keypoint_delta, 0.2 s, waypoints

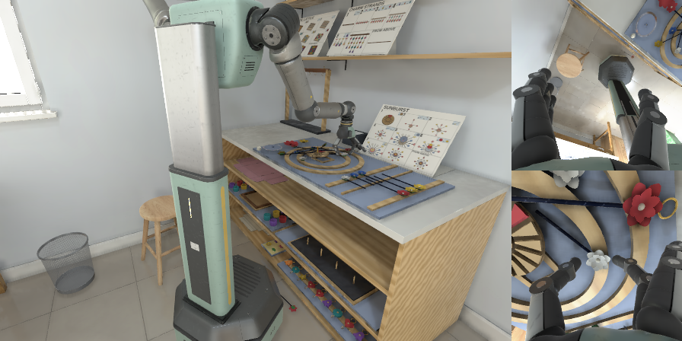R 468 467 1363, 4 100 0, 99 -4 11, 48, tips 0 -34 145, 23 100 132, 0 32 147, -23 103 129. L -219 -7 1557, 0 100 0, 84 0 -54, 126, tips 0 76 145, 23 -74 147, 0 -74 147, -23 -74 147. Base. Camera 1308, -1 38 92, 100 2 0

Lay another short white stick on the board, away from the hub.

R500500500496500499505499500t500500500i500504496m500500500r500500500 L500500500500500500500500500 B500500500
